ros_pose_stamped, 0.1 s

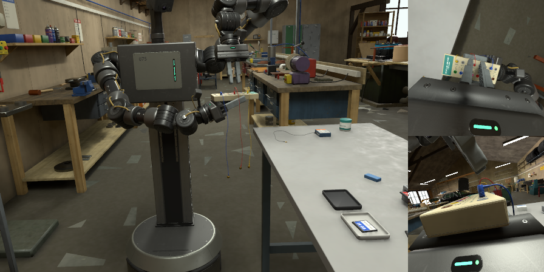R 497 337 232, -16 92 36, 98 18 0, 60. L 519 319 297, 38 7 -92, 18 -98 1, 15. Camera 1648 224 420, -96 -2 -27, 0 100 -4
right_pose: {position: {x: 0.4970, y: 0.3374, z: 0.2319}, orientation: {x: -0.364, y: -0.432, z: -0.529, w: 0.633}}
right_gripper: {position: 0.0597}
left_pose: {position: {x: 0.5191, y: 0.3189, z: 0.2973}, orientation: {x: -0.976, y: -0.091, z: -0.195, w: 0.015}}
left_gripper: {position: 0.0148}

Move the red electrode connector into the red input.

right_pose: {position: {x: 0.4969, y: 0.3378, z: 0.2322}, orientation: {x: -0.364, y: -0.432, z: -0.529, w: 0.633}}
right_gripper: {position: 0.0447}
left_pose: {position: {x: 0.5194, y: 0.3192, z: 0.2800}, orientation: {x: -0.976, y: -0.091, z: -0.195, w: 0.015}}
